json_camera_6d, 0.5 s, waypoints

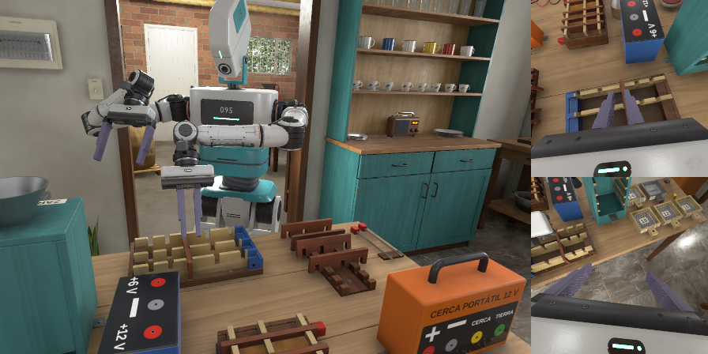R -430 -54 943, -15 95 -28, -98 -10 18, 128. L -181 135 787, 12 95 -27, -96 5 -28, 23. Base. Camera 486, 4 -95 -31
{"right": {"position": [-0.430, -0.054, 0.943], "rotation": [-0.147, -0.304, -0.941, -0.978, -0.098, 0.185], "gripper": 0.128}, "left": {"position": [-0.181, 0.135, 0.787], "rotation": [0.250, -0.296, -0.922, -0.960, 0.047, -0.275], "gripper": 0.023}, "base": [0.000, 0.000, 0.000]}

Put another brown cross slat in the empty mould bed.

{"right": {"position": [-0.429, -0.054, 0.943], "rotation": [-0.147, -0.304, -0.941, -0.978, -0.099, 0.185], "gripper": 0.128}, "left": {"position": [-0.054, 0.121, 0.818], "rotation": [-0.219, -0.294, -0.930, -0.957, -0.121, 0.263], "gripper": 0.023}, "base": [0.000, 0.000, 0.000]}
